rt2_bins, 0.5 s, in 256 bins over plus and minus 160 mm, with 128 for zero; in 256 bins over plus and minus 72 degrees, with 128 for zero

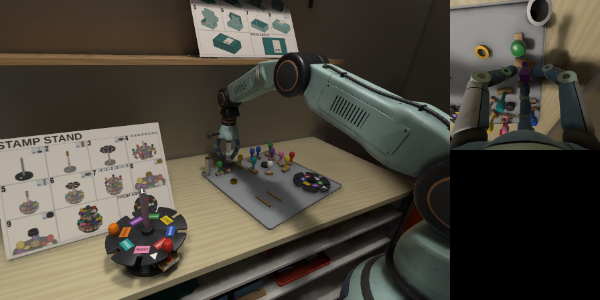R 663 -120 72, 1 0 -100, 79 -62 1, 31, tips 0 -24 146, 20 12 146, -20 11 145. Base. Camera 21 451 493, 69 -60 -41, -65 -76 3

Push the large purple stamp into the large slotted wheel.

0 128 128 127 128 128 128 213 128 131 128 125 126 128 131 127 128 128 128 128
